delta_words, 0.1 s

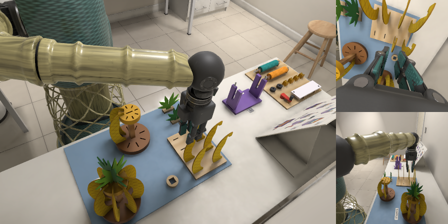R 95 560 398, -1 100 0, 52 0 -85, 25. Camera 760, 4 76 64, 100 -5 0

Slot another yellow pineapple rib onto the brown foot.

R right 1 down 4 near 1 tipaway 0
